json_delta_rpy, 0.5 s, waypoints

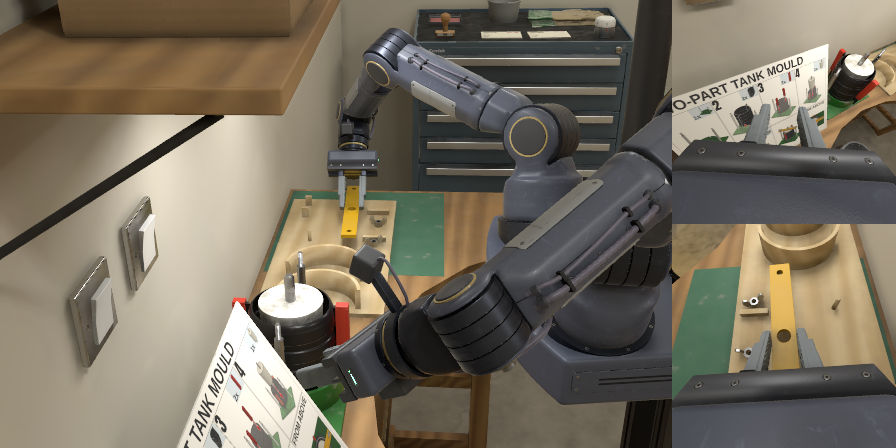R 384 -500 864, 9 73 -68, 99 -12 0, 32. L 469 444 1129, 61 -55 -57, -67 -74 0, 34. Base. Camera 470 1160 1662, -3 -89 -45, -100 5 -3

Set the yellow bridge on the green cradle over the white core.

{"right": {"position": {"x": 16.7, "y": 68.0, "z": 78.2}, "rotation": {"roll": 0.2, "pitch": 0.1, "yaw": 0.1}, "grip": 0.00}, "left": {"position": {"x": -0.1, "y": 0.2, "z": -0.2}, "rotation": {"roll": -0.1, "pitch": 0.0, "yaw": 0.0}}}
